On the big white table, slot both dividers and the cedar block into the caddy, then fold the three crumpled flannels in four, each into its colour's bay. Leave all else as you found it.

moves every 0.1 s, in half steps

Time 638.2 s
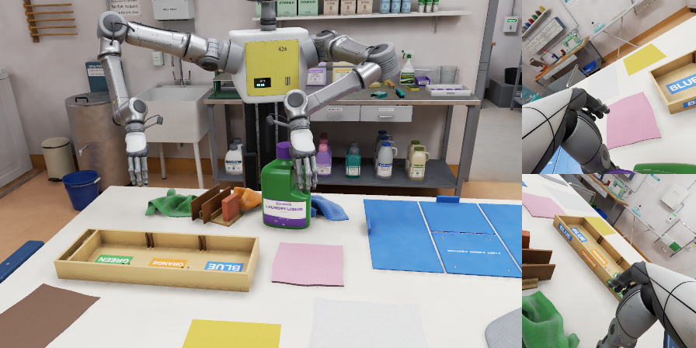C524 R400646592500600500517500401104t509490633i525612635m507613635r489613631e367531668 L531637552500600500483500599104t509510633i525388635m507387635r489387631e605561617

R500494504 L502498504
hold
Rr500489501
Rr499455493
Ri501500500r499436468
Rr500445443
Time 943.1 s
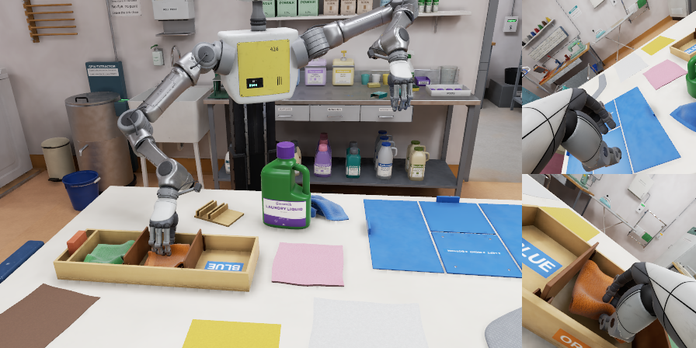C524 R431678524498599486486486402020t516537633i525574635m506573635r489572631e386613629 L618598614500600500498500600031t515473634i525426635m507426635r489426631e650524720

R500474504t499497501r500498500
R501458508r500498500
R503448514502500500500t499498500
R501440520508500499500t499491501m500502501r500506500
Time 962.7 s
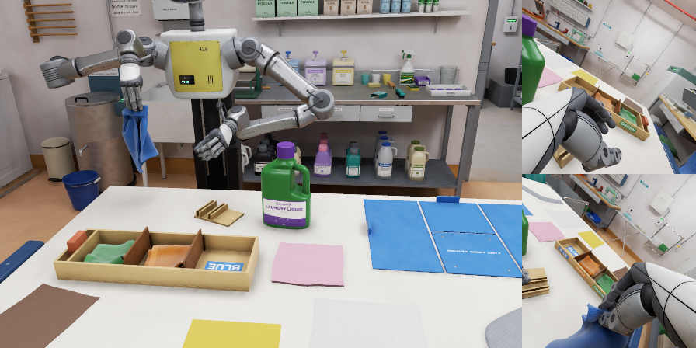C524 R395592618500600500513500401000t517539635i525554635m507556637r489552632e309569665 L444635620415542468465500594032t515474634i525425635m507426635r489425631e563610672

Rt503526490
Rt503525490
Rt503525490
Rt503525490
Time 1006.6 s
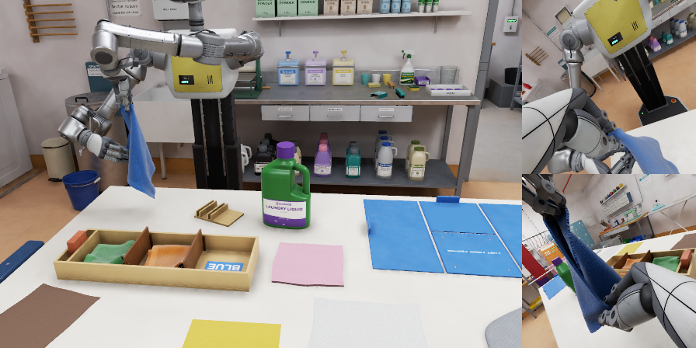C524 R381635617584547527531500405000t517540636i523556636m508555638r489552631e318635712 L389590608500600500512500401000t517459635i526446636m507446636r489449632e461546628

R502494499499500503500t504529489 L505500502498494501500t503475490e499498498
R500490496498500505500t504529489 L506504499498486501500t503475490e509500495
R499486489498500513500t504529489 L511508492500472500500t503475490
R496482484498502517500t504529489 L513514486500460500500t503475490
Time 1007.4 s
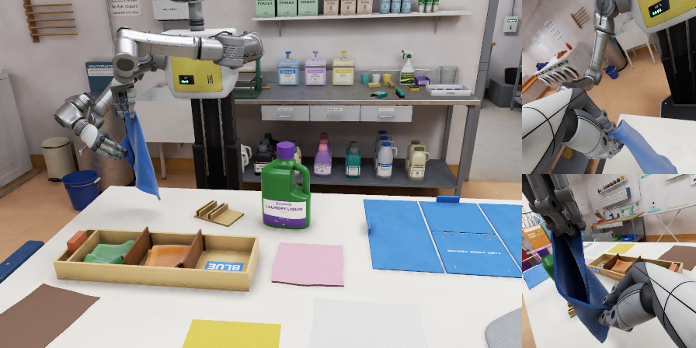C524 R377630610573564524530502405000t517539636i523556636m507555638r489552631e314628704 L392595602501600500557500418000t517459635i526446636m507446636r489449632e478548623

R483476477494504523500t504529489 L525518478499442503500t503475490e572506491
R483474477494502523500t504529489 L525518478499442503500t503475490e570502495
R483472477494502523500t504529489 L526520477498442501500t503475490e564498498
R482472475494502523500t504529489 L526524477500442500500t503475490e559498500
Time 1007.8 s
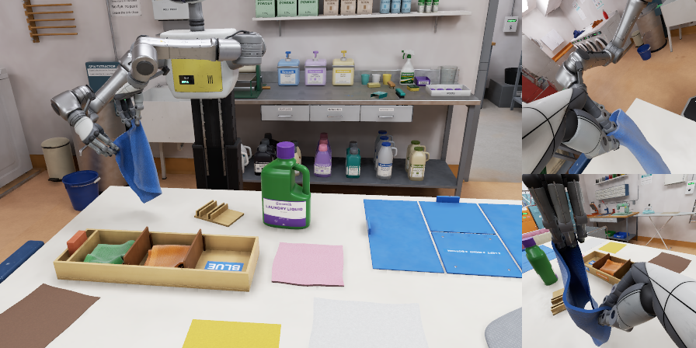C524 R372625604560577520527504404000t517539636i523556636m506554637r489552631e311621697 L397600596501600500588499452000t517458635i526446636m507446636r489449632e493547622

R485472476494504523500t504529489 L525524478501442502500t503475490e553494502
R485470476495504525500t504529489 L522524477499442503500t503475490
R487470475493504526500t504529489 L520524478498442501500t503475490
R489470474492502524500t504529489 L518524479498442501500t503475490
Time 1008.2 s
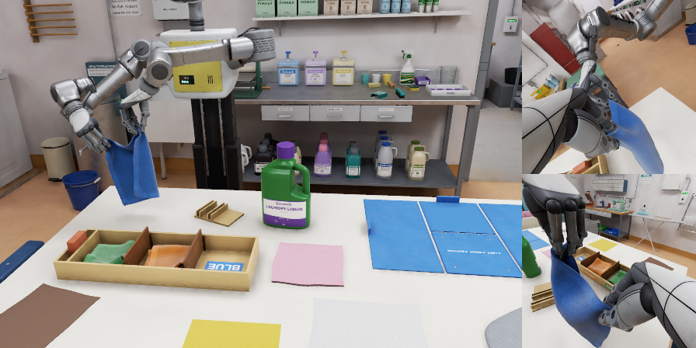C524 R368620598546587515524504403000t517539636i523556636m506554637r489552631e309614691 L401606591501600501600499492000t517458635i526446636m507446636r489449632e504545623

R493474474494502523500t504529489 L517522477498442501500t503475490
R494476476494504523500t504529489 L516520478498442501500t503475490e511464508
R494480476492504524500t504529489 L514518479498442501500t503475490e504466507
R494480476492504524500t504529489 L514514479498442501500t503475490e502484504
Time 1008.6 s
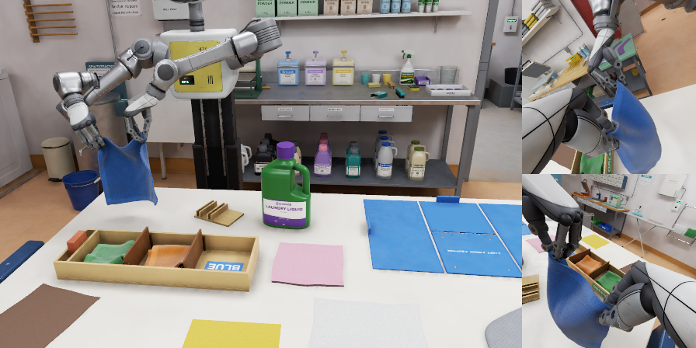C524 R366617593533594511521504402000t517539636i523556636m506554637r489552631e309608684 L404610587500600501596500528000t517458635i526446636m507447636r489449632e508538625

R495484478492504524500t504529489 L513512477498442501500t503475490
R497486477492502524500t504529489 L513510477498442501500t503475490
R495490478492502524500t504529489 L515510476498440501500t503475490
R491490478492504523500t504529489 L516506475500440500500t503475490
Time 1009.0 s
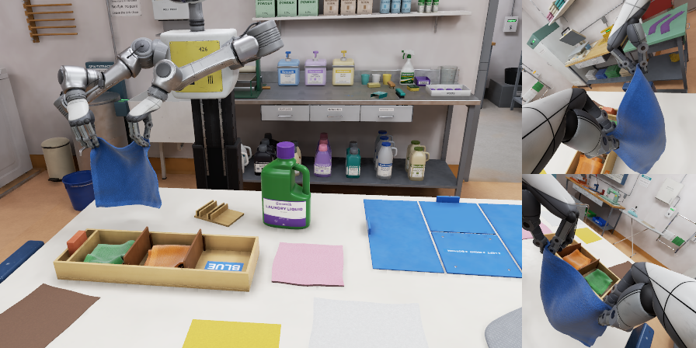C524 R363614587515599505519502402000t517539636i523556636m506554637r489552631e310603678 L406613581500600500573500568000t517458635i526446636m507447636r489449632e509540624

R488494481493504522500t504529489 L519504476500444500500t503475490
R486494482493504522500t504529489 L521502475499448498500t503475490e482508496
R488496486493502517500t504529489 L519502481497458499500t503476490e482506496
R493496490495502512500t504529489 L514500488497470499500t503476490e485504497
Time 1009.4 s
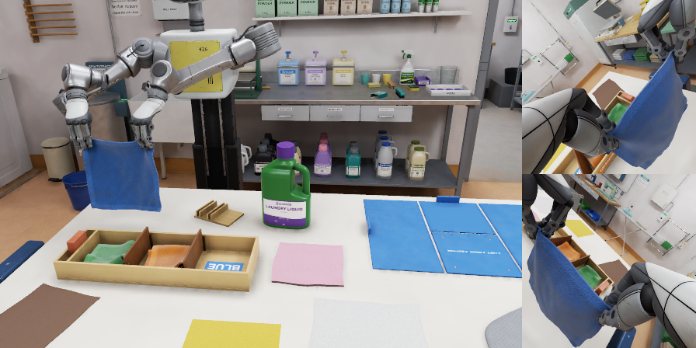C524 R360614582502600500516500401000t517539636i523556636m506554637r489552631e311600675 L410614576500600500547500588000t517458635i526446636m507447636r489449632e507541624

Rt504529489 L509500495500482500500t503476490
R503498501499500503500t504529489 Lt503476490
Rt504529489 Lt503476490
Rt504529489 Lt503476490
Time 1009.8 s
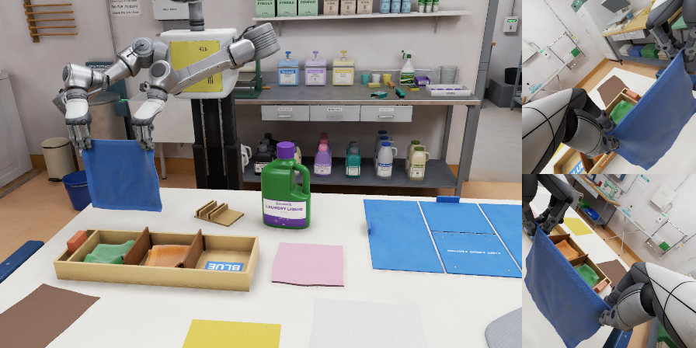C524 R359614582500600500516500401000t517539636i523556636m506554637r489552631e311599675 L410614575500600500542500591000t517458635i526446636m507447636r489449632e506542624

Rt504529489 Lt503476490
Rt504529489 Lt503476490
Rt504529489 Lt503476490
Rt504529489 Lt503476490
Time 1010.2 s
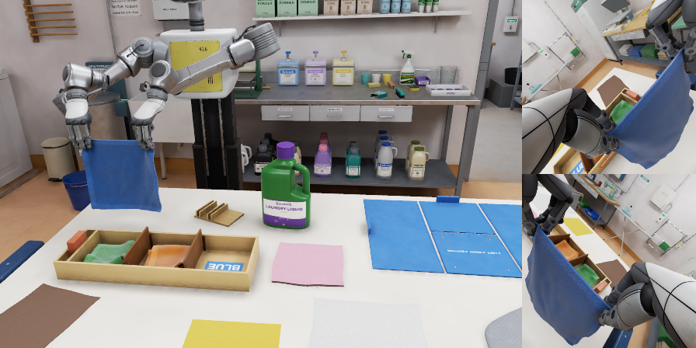C524 R359614582500600500516500401000t517539636i523556636m506554637r489552631e311599675 L410614575500600500542500591000t517458635i526446636m507447636r489449632e506542624

Rt504529489 Lt503476490
Rt504529489 Lt503476490
Rt504529489 Lt503476490
R502500504t504529489 L502500504t503476490
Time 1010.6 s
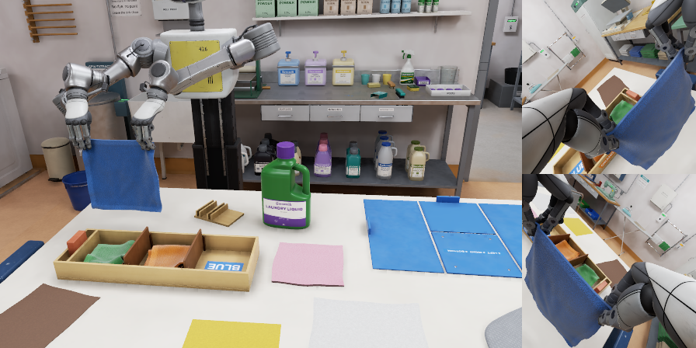C524 R359614582500600500516500401000t517539636i523556636m506554637r489552631e311599675 L410614575500600500542500591000t517458635i526446636m507447636r489449632e506542624

R503510505t504529489 L504512507t503476490
R503526510t504529489 L504528512t503476490
R504548516t504529489 L504548516t503476490
R504562525t504529489 L506562524t503476490
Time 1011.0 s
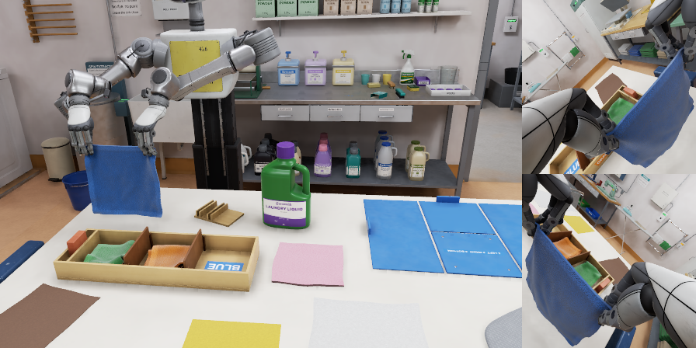C524 R360621584500600500516500401000t517539636i523556636m506554637r489552631e311603677 L411621577500600500542500591000t517458635i526446636m507447636r489449632e506546623

R506566537t504529489 L508566537t503476490e503544496
R508560550t504529489 L510560549t503476490
R510552562t504529489 L511554564t503476490
R512548570t504529489 L512548570t503476490
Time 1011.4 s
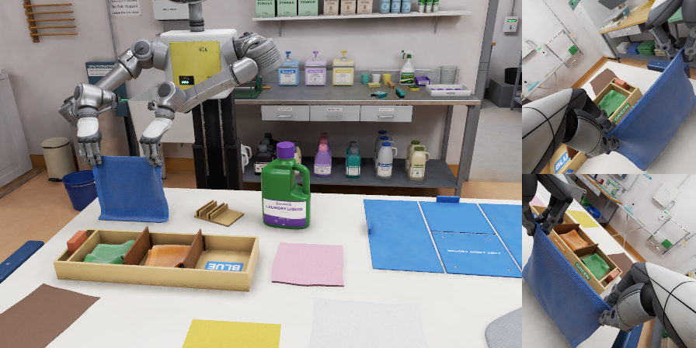C524 R361633594500600499516499401000t517540636i523556636m506554637r489552631e309611687 L412633588500600500542500591000t517458635i526446636m507447636r489449632e508554623

R512550570t504529489 L513552572t503476490
R511556569t504529489 L511556569t503476490e505544502
R509560565t504529489 L509560565t503476490e501546502
R510560562t504529489 L510560562t503476490e499548503
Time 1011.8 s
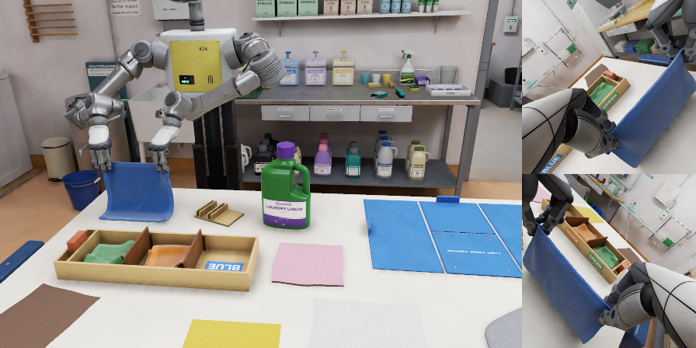C524 R363645608500600499516499401000t517540636i523556636m506554637r489552631e307619700 L414645601500600500542500591000t517458635i526446636m507447636r489449632e510563623

R510560562t504529489 L511562564t503476490
R511558564t504529489 L510558562t503476490
R511560564t504529489 L511560564t503476490
R510558562t504529489 L511558564t503476490
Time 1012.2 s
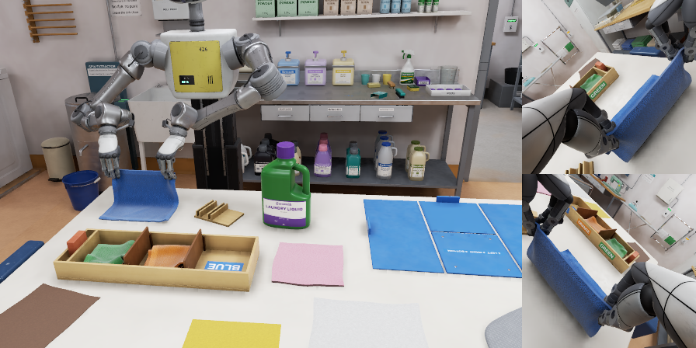C524 R365658621500600500516500401000t517540636i523556636m506554637r489552631e307626713 L416658614500600500542500591000t517458635i526446636m507447636r489449632e510575624

R509554561t504529489 L511554560t503476490e497552511
R510552558t504529489 L509550556t503476490e494546510
R508548554t504529489 L508548554t503476490e494542510
R507542548t504529489 L510544549t503476490
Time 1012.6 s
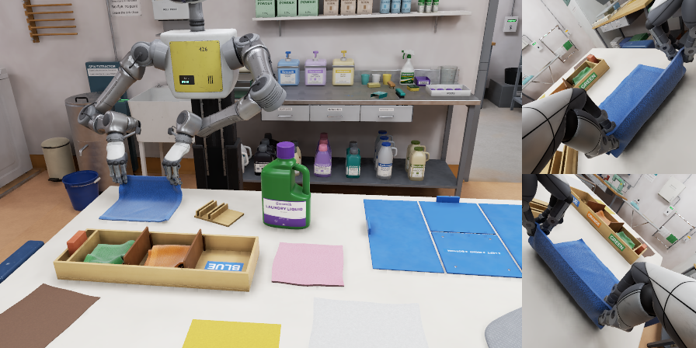C524 R366668632500600500516500401000t517540636i523556636m506554637r489552631e309631726 L417668625500600500542500591000t517458635i526446636m507447636r489449632e509586627

R508530537t504529489 L508530537t503476490
R506518524t504529489 L506520524t503476490
R504508512t504529489 L504508512t503476490
Rt504529489 Lt503476490
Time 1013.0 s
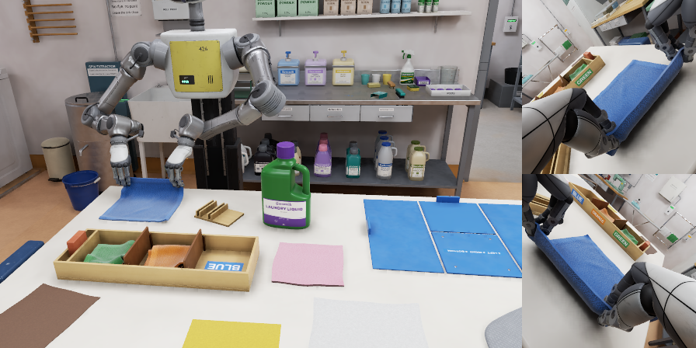C524 R367672637500600500516500401000t517540636i523556636m506554637r489552631e310632732 L418672630500600500542500591000t517458635i526446636m507447636r489449632e509591628

Rt504529489 Lt503476490
Rt504529489 Lt503476490
Rt504529489 Lt503476490
Rt504529489 Lt503476490
Rt504529489 L501498502t503476490
Rt504529489 Lt503476490
Rt504529489 Lt503476490
Rt504529489 Lt503476490
Rt504529489 Lt503476490
Rt504529489 Lt503476490
R501494497t504529489 L502494495t503476490
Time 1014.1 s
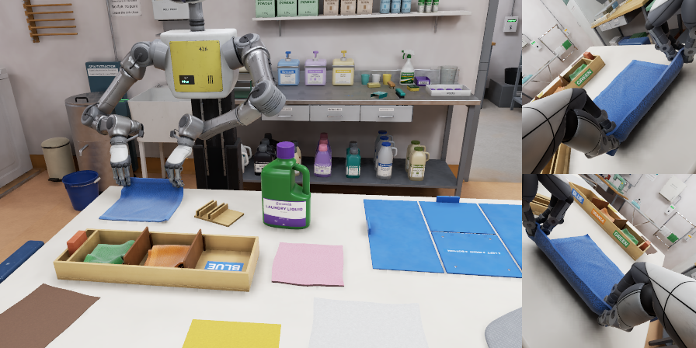C524 R367672636500600500516500401000t517540636i523556636m506554637r489552631e310632732 L418672629500600500542500591000t517458635i526446636m507447636r489449632e509591628

R499486489t504529489 L501488488t503476490
R499476476t504529489 L498478474t503476490
R496468462t504529489 L496468462t503476490
R495466448t504529489 L494466446t503476490e498458488
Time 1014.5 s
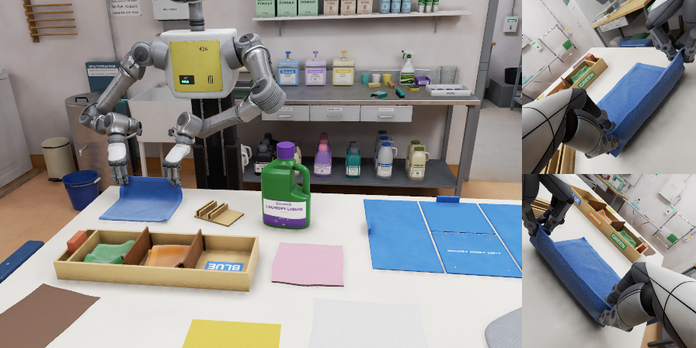C524 R366668632500600500516500401000t517540636i523556636m506554637r489552631e309631726 L417668624500600500542500591000t517458635i526446636m507447636r489449632e509587627

R492470438t504529489 L494470438t503476490e498456488
R491482432500502500500t504529489 L492482429500502500500t503476490e495468491
R490494426t504529489 L490494426t503476490e493482495
R490506426t504529489 L490508426t503476490e489494497
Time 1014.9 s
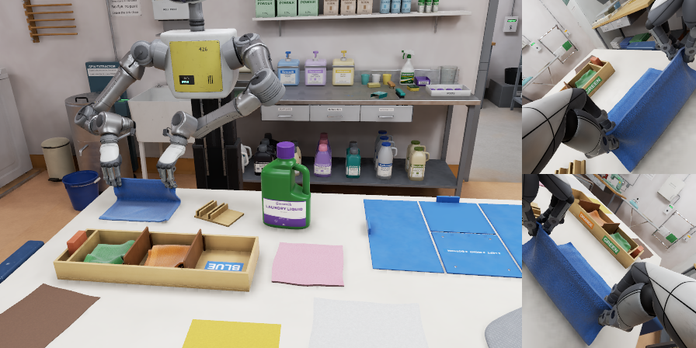C524 R364665618500600501515501401000t517540636i523556636m506554637r489552631e310629714 L415665610501600501543499590000t517458635i526446636m507447636r489449632e508580625

R489516429t504529489 L492518429t503476490e486502499
R491526437t504529489 L492526434t503476490e482512500
R492532441t504529489 L492532438t503476490e480516501
R494536449t504529489 L494538449t503476490
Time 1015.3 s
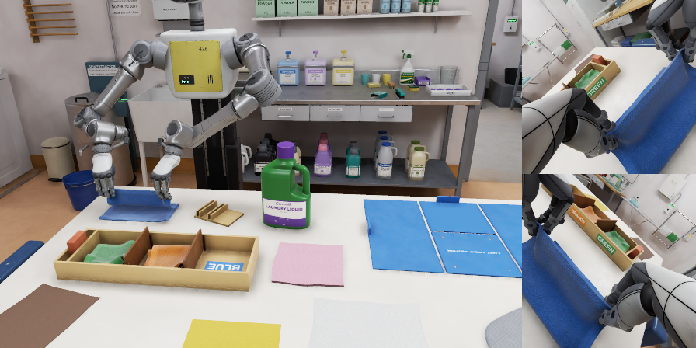C524 R362670603500600501515501401000t517540636i523556636m506554637r489552631e314629705 L413670595500600501543499590000t517458635i526446636m507447636r489449632e505581625

R495538455t504529489 L495540455t503476490
R497536465t504529489 L496538466t503476490
R499536476498502501500t504529489 L499536476t503476490
R499528485t504529489 L500530487t503476490
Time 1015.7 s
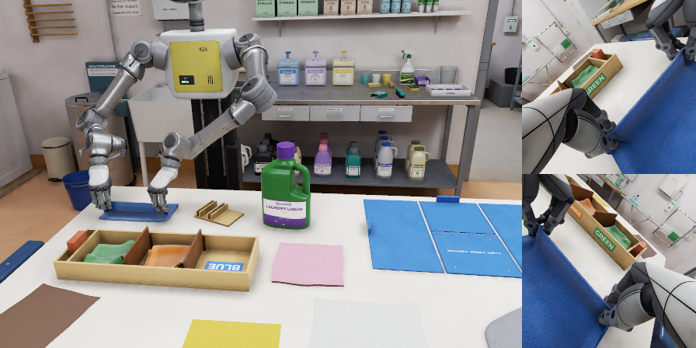C524 R360678595500600501515501401000t517539636i523556636m506554637r489552631e318630700 L411678587500600501543499590000t517458635i526446636m507447636r489449632e501587626

R500520491t504529489 L502520490498500501500t503476490
R500510496t503524490i499488495m500493495r500502500 L500510496t502480492i496510496m499505497r500497500
Rt501509496i502503500m501505498r500509500 Lt500495497i498498500m499494499r500488501
Rt499493498i502513500m500513500r500523502 Lt498510499i500485500m499483499r500484500
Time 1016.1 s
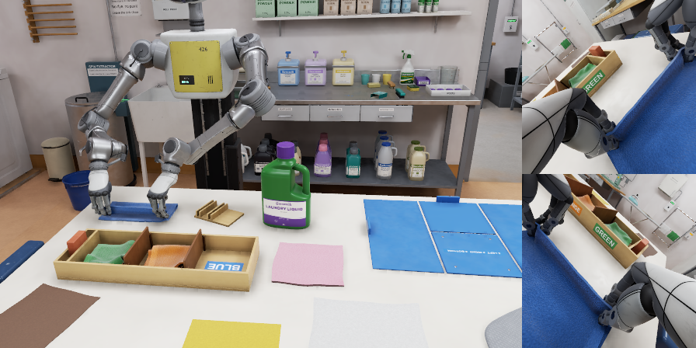C524 R360681593500600500514500401000t517540635i524557636m507556637r489554631e320631699 L411681586500600500543500590000t517458635i525445636m507446636r489445632e500590627

Rt498487499i501516499m500516499r500517501 Lt498515500i500482500m500484500r500480501
Rt497483500i500517499m499516499r500509499 Lt497517500i499483499m500484500r500488499
Rt499491500i500508499m500509499r500505499 Lt499509500i499491499m500492500r500493499
Lt500502500
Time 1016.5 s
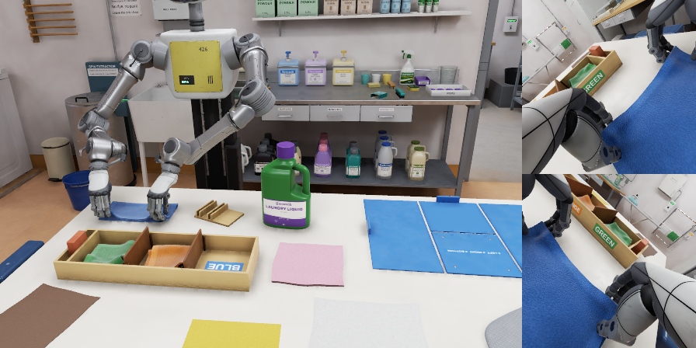C524 R360681593500600500514500401031t515527634i525575635m506574635r489571631e320631699 L411681586500600500543500590031t515473634i524426635m506427635r489427631e500590627

Rt500501500i500499500
Ri500499500m500499500r500501500
Li500501501
hold
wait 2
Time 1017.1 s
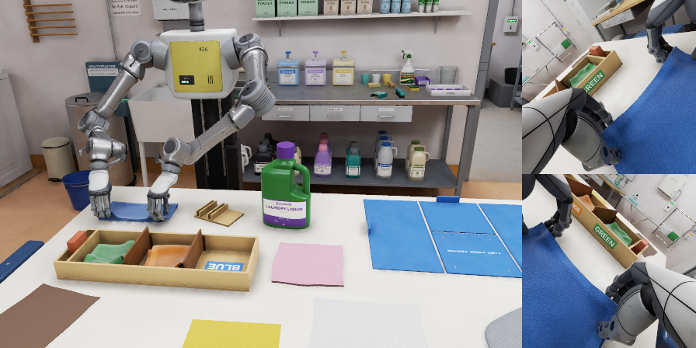C524 R360681594500600500514500401030t515528634i525574635m506573635r488574632e320631699 L411681586500600500543500590030t515472634i524427636m506426635r489426631e500590627

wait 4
R500490500 L504490498
R496480497 L506480494e499480494
R494464492500498500500 L511464490
R493454490500494500500t500498500i500501500m500502500r500502500 L514452488500502500500
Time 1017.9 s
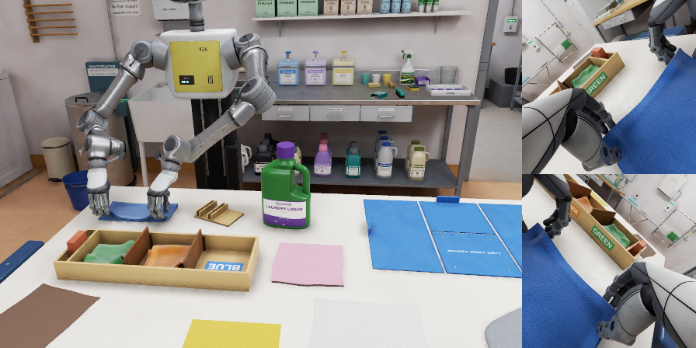C524 R359678593500600500515500401030t515528634i525574635m506573635r488574632e318629698 L412678584500600500543500590030t515472634i524427636m506426635r489426631e501586626

R500454496500486500500t499495500i500505500m500506500r500505500 L524444494500506500500
R513460502500476500500t499492500i500508500m500509500r500509500 L535444506500508500500
R527470513500464500500t498490500i500511500m500511500r500510500 L546446519500512500500e550448496
R538478521500454500500t498490500i500510500m500510500r500510500 L553448528500514500500
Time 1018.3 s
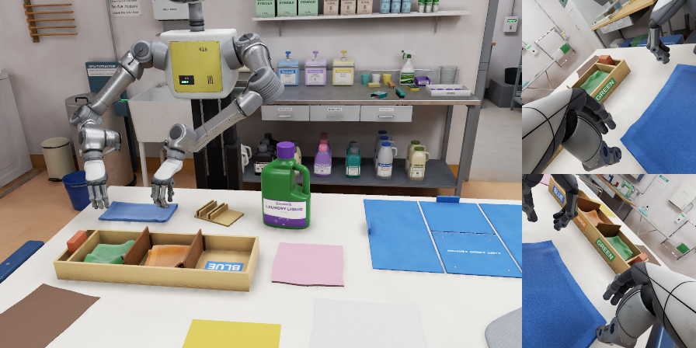C524 R361670592500600500531500405045t514520634i525582635m507582635r488583632e314623695 L418667585500600500548500588030t515472634i524427636m506426635r489426631e509577625

R543484525500450500500 L556450534500516500500
R543486525500448500500 L558452537502516499500
R543486525500448500500 L558452537502518499500
R543486525502448499500 L558452537502518499500
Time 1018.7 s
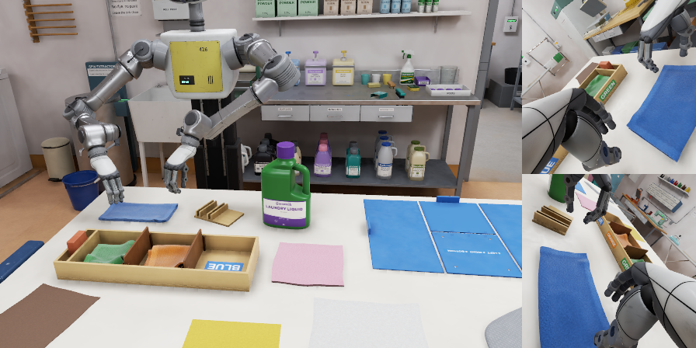C524 R369667597499600499563500422058t512514634i525588635m507589635r488589632e309616692 L429657592500600499558500582030t515472634i524427636m506426635r489426631e523567627

R544488524501448497500 L559452534503518501500e560444520
R542490521501448497500e502480478 L562450533503518501500e560442525
R544500515501448497500e512476458 L570452529502520499500e563440530
R546510510500448496500 L574454524500522500500e564436536
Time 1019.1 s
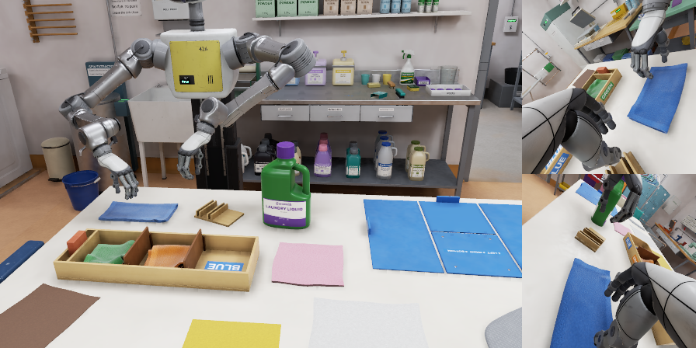C524 R378666601501600500587499450059t512514634i525588635m507589635r488589632e309611686 L442647598500600500568500573030t515472634i524427636m506426635r489426631e537556632

R543516500499450494500 L576454516500522500500e560436541
R539522497499454494500 L573458514502522499500
R532518497498466496500 L559468509502518499500
R520508499498478496500 L540476506502512499500
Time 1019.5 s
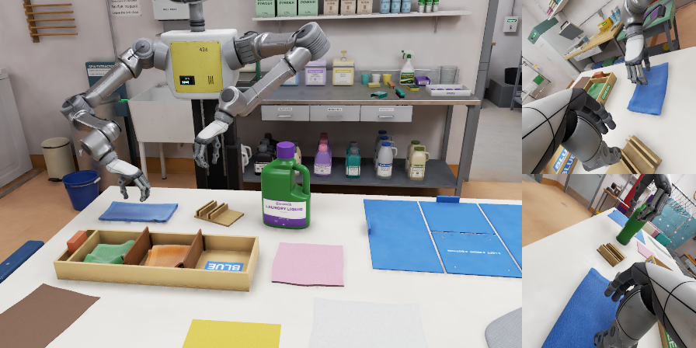C524 R386670601504600499597496478059t512513634i525588635m507589635r488589632e315609678 L455639600500600499577501563030t515472634i524427636m506426635r489426631e549544641

R508504503499488498500 L519490506
L505496504
R498500501
hold
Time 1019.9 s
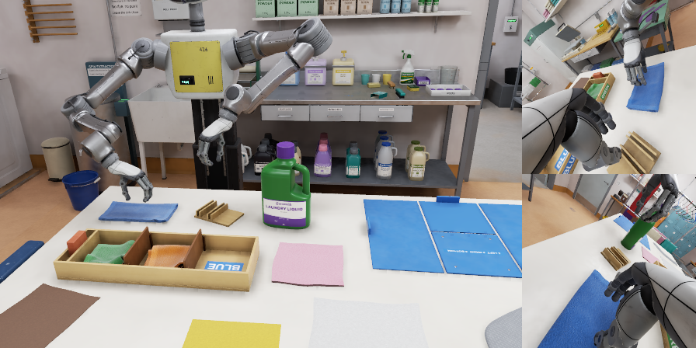C524 R388671600505600499599495486059t512513634i525588635m507589635r488589632e316610676 L459637601500600500580500561030t515472634i524427636m506426635r489426631e550541643

hold
hold
hold
R497498504 L497498504
hold
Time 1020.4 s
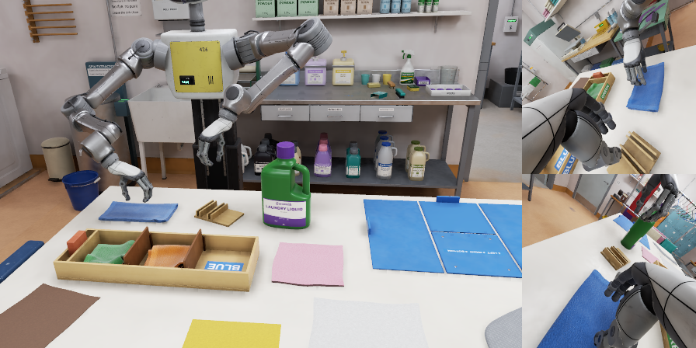C524 R388671600505600499599495485059t512513634i525588635m507589635r488589632e316610676 L459637601500600500579500561030t515472634i524427636m506426635r489426631e550541642

hold
hold
R503508501
R504518498500498500500
R504532498
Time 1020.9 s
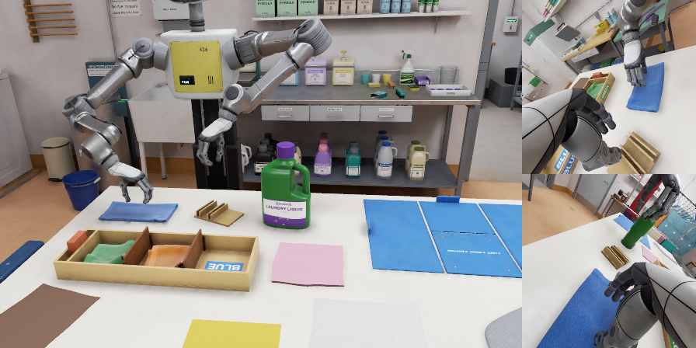C524 R388673600505600499599495486059t512513634i525588635m507589635r488589632e317610676 L458637601500600500580500561030t515472634i524427636m506426635r489426631e550541642

R503540496500496500500
R504544498500496500500
R502538499500496500500
R503526501
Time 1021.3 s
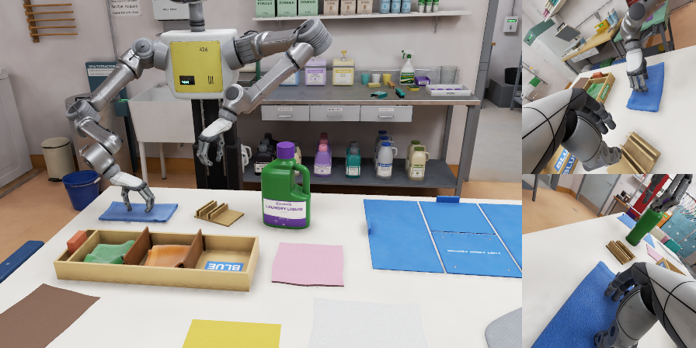C524 R388681599505600500599495488059t512513634i525588635m507589635r488589632e321614675 L458637601500600500580500561030t515472634i524427636m506426635r489426631e550541642

R501514502
hold
hold
hold
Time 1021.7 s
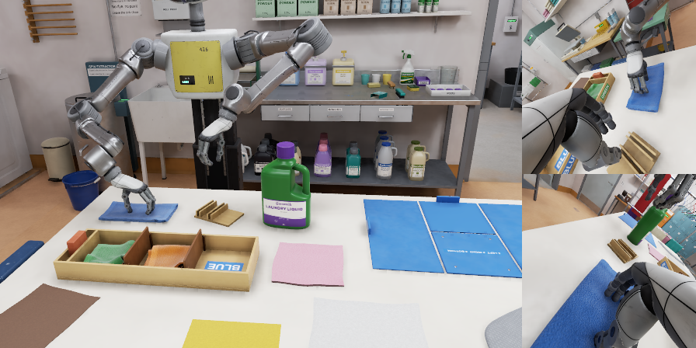C524 R389683599505600499599495489059t512513634i525588635m507589635r488589632e322614675 L458637601500600500580500561030t515472634i524427636m506426635r489426631e550541642

Rt501505500i500496500m500497500r500496500
Rt501507500i500495500m500495500r500495500
Rr500495500
Ri500495500m500495500r500495500
